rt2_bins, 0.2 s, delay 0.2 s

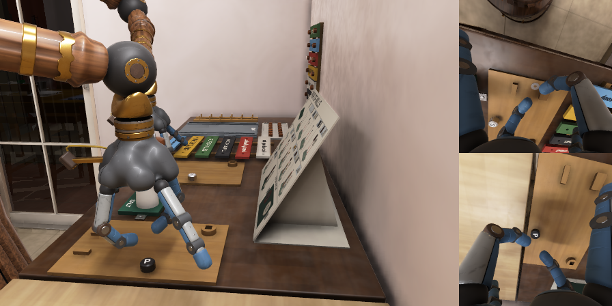R 653 -294 75, 0 0 -100, 57 82 0, 31, tips 0 -25 164, 144 0 160, 0 25 164, -145 0 158. L 495 220 37, 3 6 -100, -87 49 0, 27, tips 0 23 163, 146 0 158, 0 -23 163, -146 0 158. Base. Camera 863 -802 390, -11 95 -30, 99 11 -1

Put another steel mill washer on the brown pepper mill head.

0 128 128 128 128 128 128 15 128 107 126 116 128 133 128 154 125 139 128 133 128 128 128 128 128 128 220 128 128 128 128 128 128 128 128 128 128 128 128 128 128 128
